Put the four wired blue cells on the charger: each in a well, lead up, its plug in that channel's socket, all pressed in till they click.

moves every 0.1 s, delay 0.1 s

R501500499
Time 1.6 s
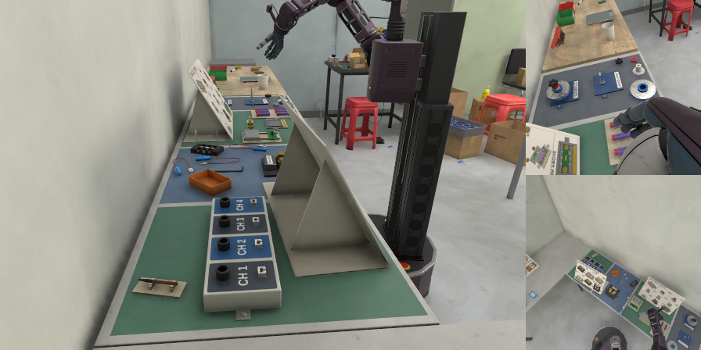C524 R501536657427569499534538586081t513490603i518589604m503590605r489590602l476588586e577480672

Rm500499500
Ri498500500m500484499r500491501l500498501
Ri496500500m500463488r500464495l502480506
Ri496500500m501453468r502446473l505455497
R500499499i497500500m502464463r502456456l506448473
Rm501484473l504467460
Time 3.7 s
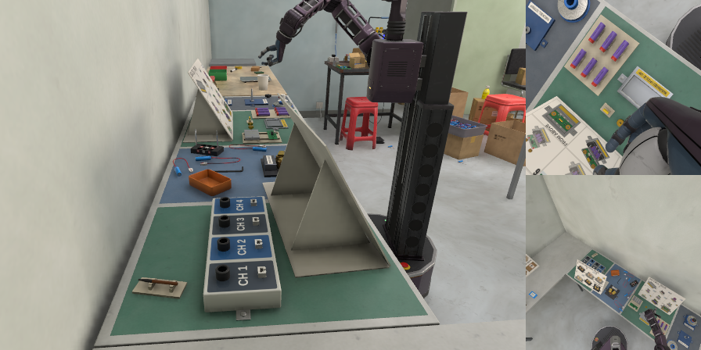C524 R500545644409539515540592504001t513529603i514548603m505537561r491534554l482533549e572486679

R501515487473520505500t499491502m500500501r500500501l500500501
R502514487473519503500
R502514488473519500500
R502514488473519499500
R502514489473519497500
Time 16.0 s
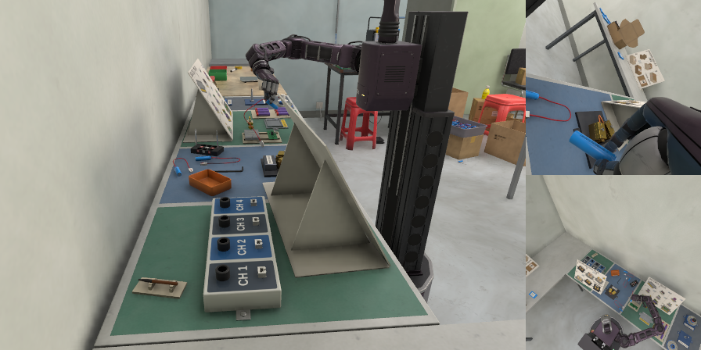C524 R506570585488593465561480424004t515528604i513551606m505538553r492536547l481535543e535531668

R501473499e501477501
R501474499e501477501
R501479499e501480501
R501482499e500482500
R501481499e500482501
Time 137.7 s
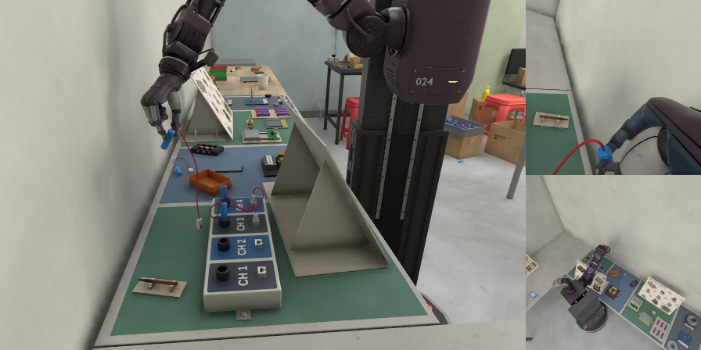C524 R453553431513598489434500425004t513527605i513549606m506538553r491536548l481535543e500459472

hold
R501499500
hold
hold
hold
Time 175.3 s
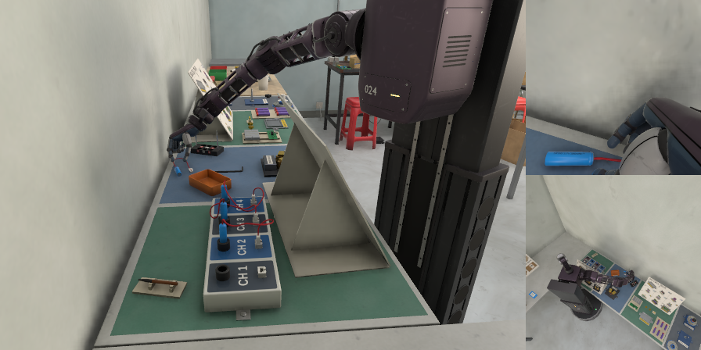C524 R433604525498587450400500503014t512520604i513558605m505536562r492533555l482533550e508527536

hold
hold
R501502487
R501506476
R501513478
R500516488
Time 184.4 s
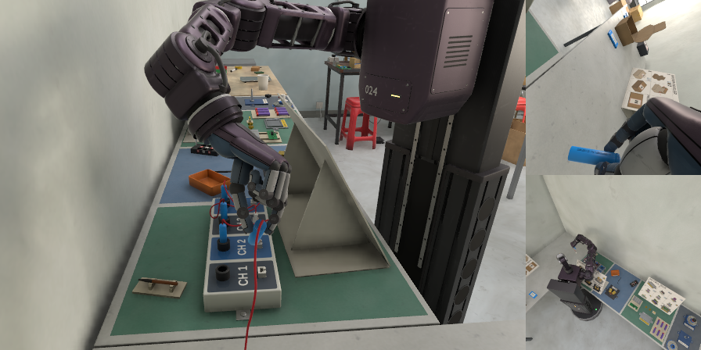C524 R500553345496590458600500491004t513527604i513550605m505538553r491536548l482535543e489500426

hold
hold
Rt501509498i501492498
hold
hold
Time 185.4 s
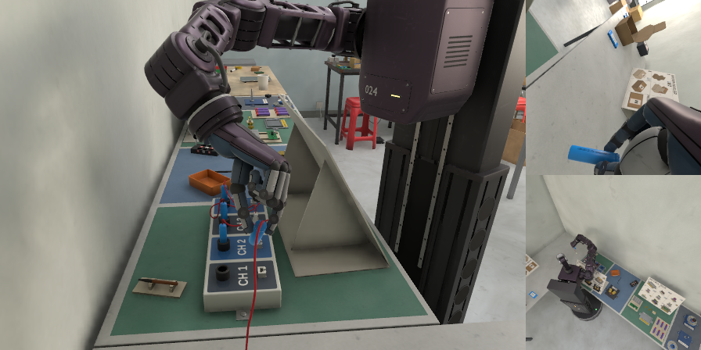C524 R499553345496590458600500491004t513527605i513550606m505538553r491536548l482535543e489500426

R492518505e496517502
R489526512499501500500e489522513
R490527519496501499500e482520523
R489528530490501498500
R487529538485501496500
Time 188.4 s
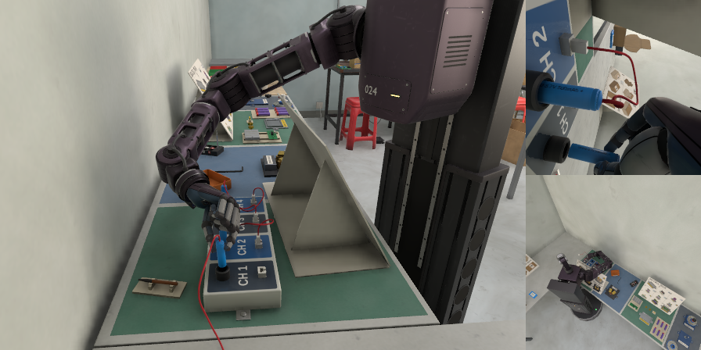C524 R483587383504554416597479491004t513527605i513550606m505538553r491536547l482535543e480541476

hold
hold
hold
hold
R502501500497500502500
R502502500494500503500
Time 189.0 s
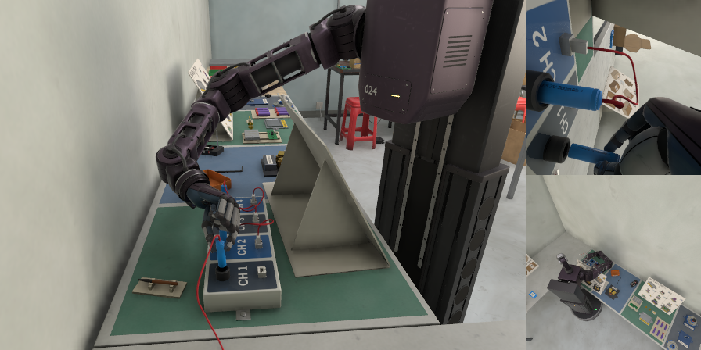C524 R483587383503552415598480491004t514527605i513550606m505538553r491536547l482535543e480541477

R502504500495500503500
R502505500
R502505499
R501505499
R501505499
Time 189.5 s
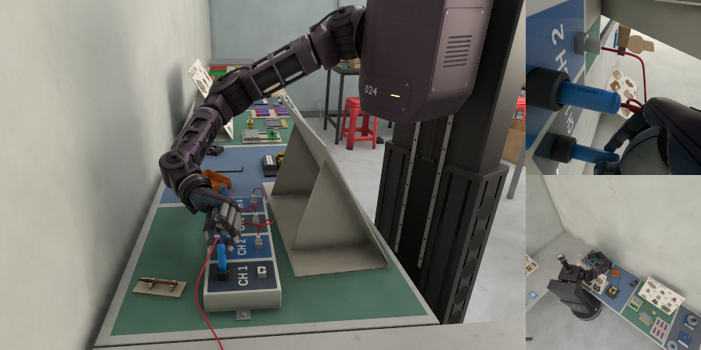C524 R483589383502549413598482492004t513527605i513550606m505538553r491536547l482535543e481544477

R501505500
R501504500t501509497i502491497r500500501
R501503500t501512497i502488496
Rt502513496i502486495
Rt502515495i502484494m500500499r500500499
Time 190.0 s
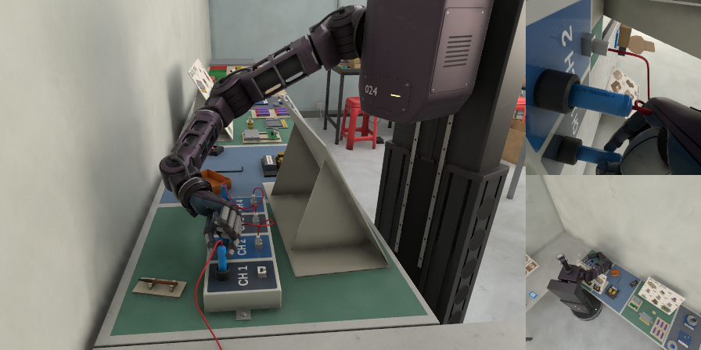C524 R483590383502549413598482492003t511528604i513550606m505538553r491536548l482535543e482545476

Rt503516494i503482493
Rt503518493i503481492
Rt503517494i503482493m500500501
R500500500t502509497i500489496m500499503r500499502l501499502
Rt501499500i494499498m500498506r500498506l501498505
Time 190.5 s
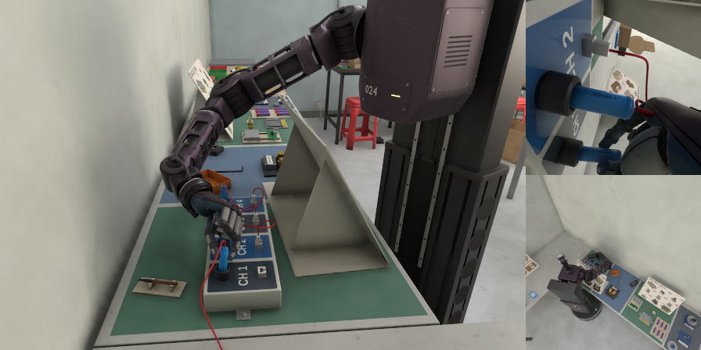C524 R483591383502550413598482492002t510529604i514549606m505537554r492536547l482535543e482545476

R501497499t503495501i499505500m500499506r500499505
R502495499t502496500i499506500r500499503
R502492500t502496500i499506500m500500502r500500502
R501489500t500498500i499503500m500500502l500500501
R501487500i500501500r500500502l500500501
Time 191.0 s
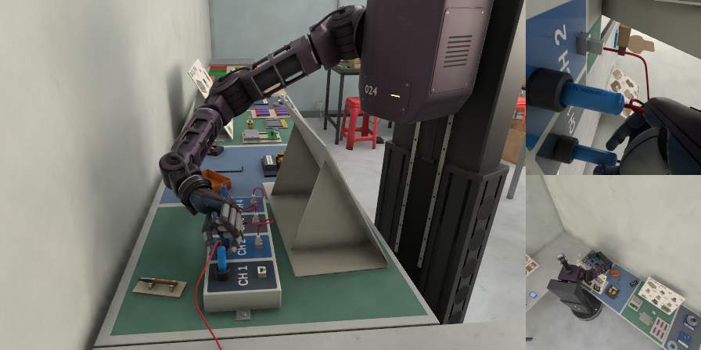C524 R483588383502550413598482492010t513523604i513556605m505536560r492534553l482533548e481543477

R501488499i500499500m500500502r500500502l500500501
R501492499t500501500i500499500l500500501
Rm500501501l500500501
hold
hold
Rt500505500i500495500
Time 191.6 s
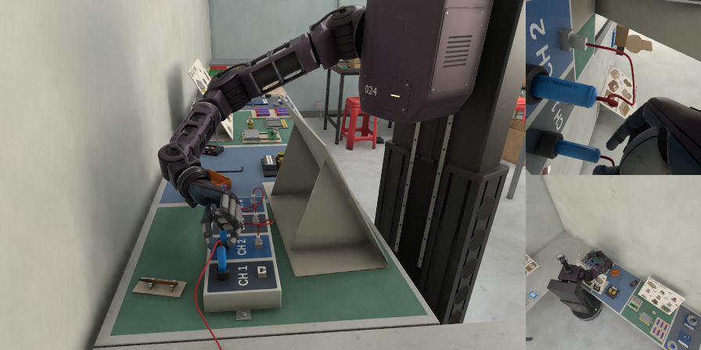C524 R483585382502550413598482492010t513523605i513555605m506537562r492534555l482533549e480542478

R502498499
R502497498t500505500i501495500
Rt500505500i501495500
R501500499t500508498i501492498
Rt500502500i500498500
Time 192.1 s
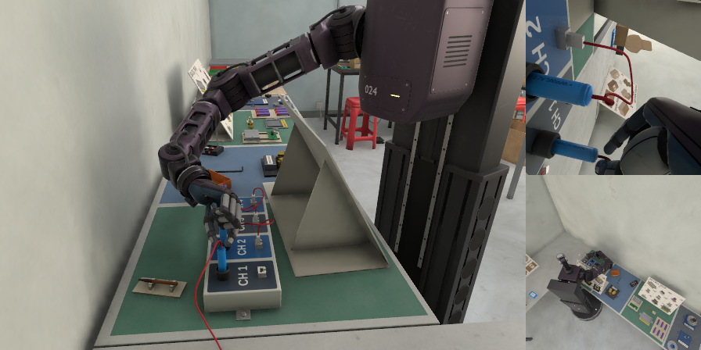C524 R483584382502550413598482492000t513532604i514546605m506537562r492534555l482533549e480541478

R501501499t500508497i501492497
R501503499t501512495i502488495m500500497r500500497l500500498
R501505499t501511496i502489496l501500498
R501507500
R501507500m500500497r500500498l501500498
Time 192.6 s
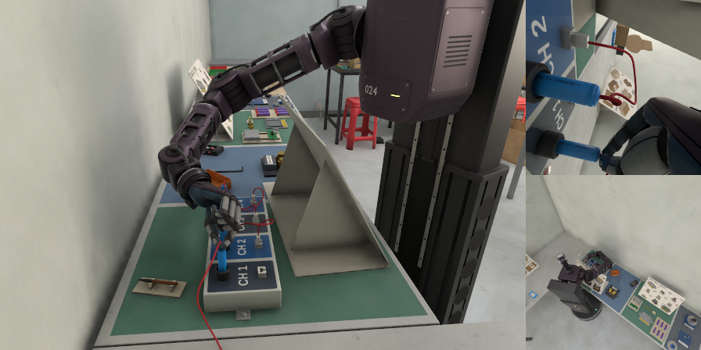C524 R483586382502549413598482492000t512536603i514543604m506537559r492534552l482533548e481542477

R501508499t502507498i502492497r500500498
R501508499t502502500i501496499m500500497r500500498l500500498
R501509499t502497501i499500500m500500497r500500498l500500498
R500511500t502496502i499500500m500500499r500501499l500501500
R500512499m500500502r500500501l500500501
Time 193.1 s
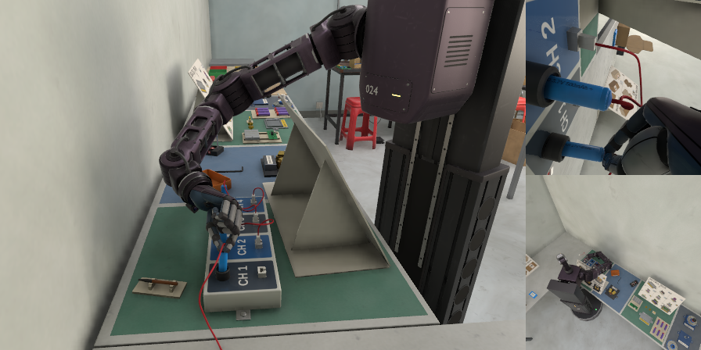C524 R483587382502549413598482492000t509537602i513547606m506537555r492534550l482534545e481544476

R499511499t504496502m500500504r500500503l500500502
Rl500499502
R500506500m500500503r500500502l500500502
Rl500500502
Rr500500501
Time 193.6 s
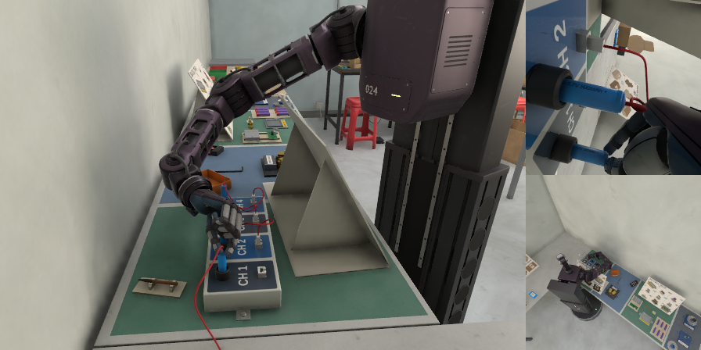C524 R483589382502549413598482492000t506535603i513549606m506537560r492534553l482533548e482544476

R500505499
Rr500500501
R501502499500500500500t507495502i500499500m500500501
R501498499t507490502i500504500r500500501l500500501
R500497499t507486501i499509499m500500502r500500501
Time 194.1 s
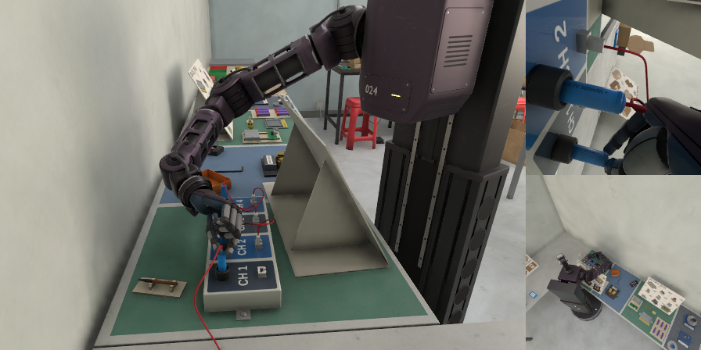C524 R483589382502549413598482492000t506533603i513549606m506537561r492534554l482533549e482544476

R500497500t506487501r500500501
R501495501t505490500
R501491503t502496500i500503500
R501484508t500499500
R501479512t499501500
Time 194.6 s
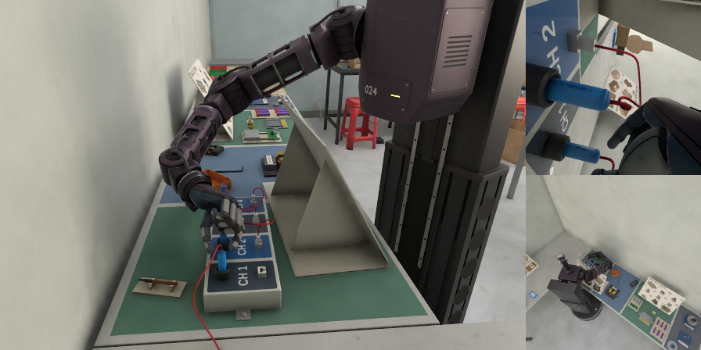C524 R483585383502549413598482492016t513519604i513558605m506537563r492534555l482533550e481542479

R501477514
R501481512
R501488507
hold
hold
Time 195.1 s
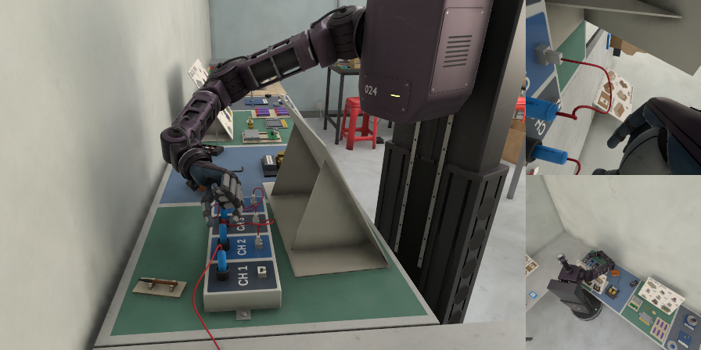C524 R483577388502549413598482492015t513520604i513558605m506537563r492534555l482533550e479538485

hold
hold
R499487504500502498500
R497473510499504494500t500504499i500495499m500500499
R493461520498508489500t500499500i500499500m499500500
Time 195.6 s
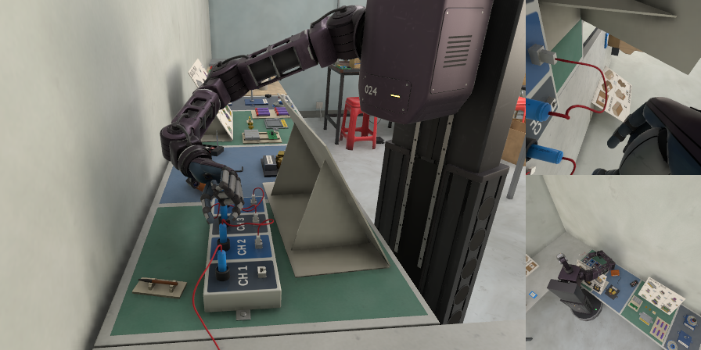C524 R482573390501549413597478489014t513521604i513557605m506537562r492534555l482533550e479536488

R490457529497512484500t500504499i500496499m500500499e505484539
R487455537497516480500t500499501i500502501m500500501
R486456542496518477500
R486460545496519475500
R487464547496520475500i500501500
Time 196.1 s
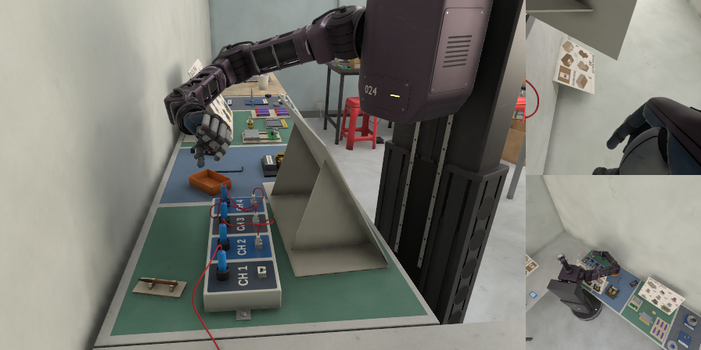C524 R475552408494545411578447468014t513521605i513557606m506537563r492534555l482533550e485528511

R487468547497521475500
R488471548497521475500
R488475548497521475500
R489478548497522476500
R489481547498522477500
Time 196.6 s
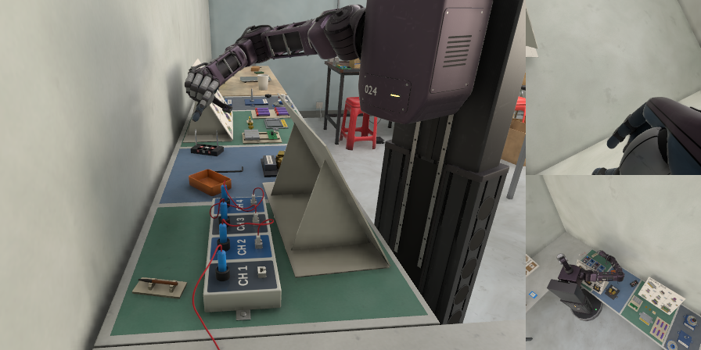C524 R469538432481546414534421450014t513521605i513558606m505537563r492534555l482533550e501516534

R490483548498522477500
R490486548498522477500
R491490549498523477500e539464518
R492493549499523478500e541468515
R492495548499523479500
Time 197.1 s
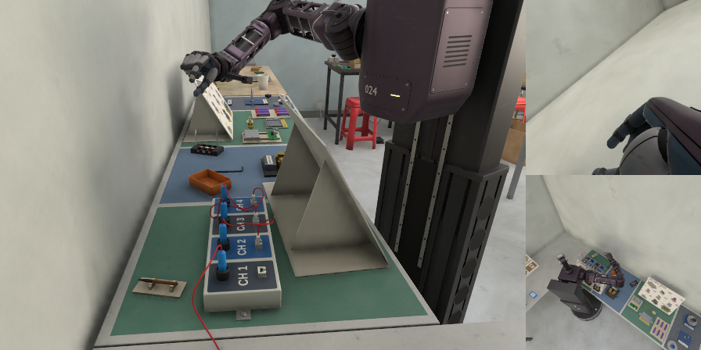C524 R463532457468554422481416449014t513521605i513558606m505537563r492534555l482533550e521497544

R493498542499520482500
R495499532499516486500
R497500518499509492500
hold
hold
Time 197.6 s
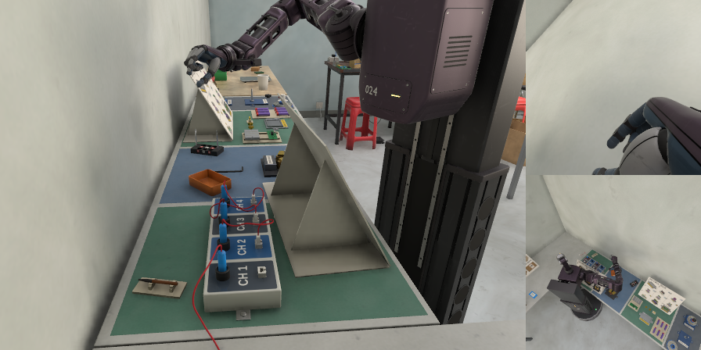C524 R461532472463560429453422458014t513521605i513558606m505537563r492534555l482533550e531489546

R500500498501500500500
hold
hold
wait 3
R499501498
hold
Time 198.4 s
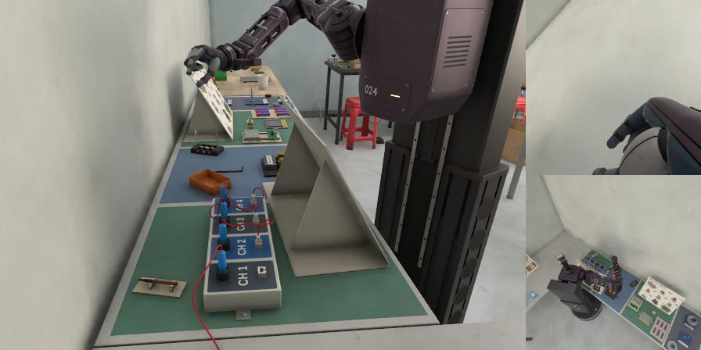C524 R461532472463561430453422458014t513521605i513558606m505537563r492534555l482533550e531489546

R499500498
hold
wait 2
B500500502
B500501507
B499502515
